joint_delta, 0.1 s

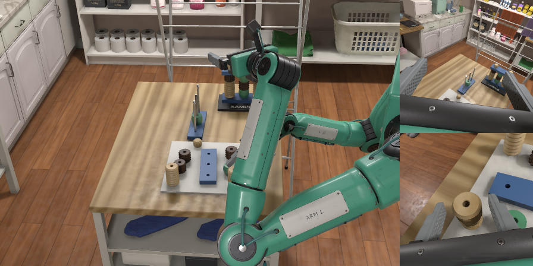R joints 15 17 -34 115 -147 62 -10, 549 4 77, 50 64 -58, 79 -62 0, 62. L joints 63 36 -24 134 -121 77 32, 523 106 536, 71 -67 -20, -68 -73 2, 110. Torso joints 722. Base. Camera 136 1229 1135, 32 -75 -58, -93 -38 -3

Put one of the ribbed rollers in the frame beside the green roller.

R497496495485496485494500 B500500500
